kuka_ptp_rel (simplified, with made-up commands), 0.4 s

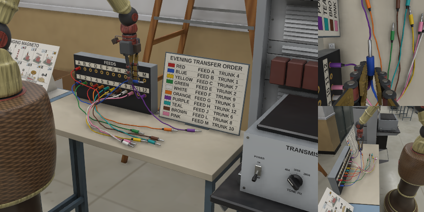R joints 2 29 28 84 -1 38 78, 652 -19 215, 2 -1 -100, -98 -19 -1, 12. Torso joints 424. Base. Camera -638 -1324 803, 70 62 -36, 66 -75 -1

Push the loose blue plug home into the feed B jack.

PTP_REL {A1 0.14, A2 -0.13, A3 0.03, A4 0.12, A5 0.00, A6 -0.02, A7 -0.14}
GRIP(0.0)
